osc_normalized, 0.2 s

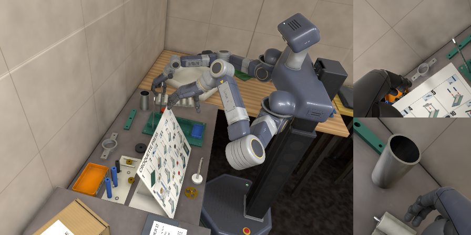R 664 -234 863, -17 -3 -98, 96 21 -18, 28, tips 15 25 125, 24 68 126, 6 68 125, -10 40 66, -21 39 59. L 437 229 1142, 0 0 -100, -100 0 0, 96, tips 15 12 123, 21 -106 124, 4 -106 125, -13 -107 122, -28 -104 102. Base. Camera 343 1035 1744, 12 -77 -63, -97 -23 10

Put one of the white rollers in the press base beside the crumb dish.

[0.002, -0.002, -0.090, 0.000, 0.000, 0.000, 0.42, 0.000, 0.000, 0.000, 0.000, 0.000, 0.000, 0.000, 0.000, 0.000, 0.000, 0.000, 0.000, 0.000, 0.000, 0.000, 0.000, 0.000, 0.000, 0.000, 0.000, 0.000, -1.00, 0.000, 0.000, 0.000, 0.000, 0.000, 0.000, 0.000, 0.000, 0.000, 0.000, 0.000, 0.000, 0.000, 0.000, 0.000, 0.000, 0.000, 0.000]
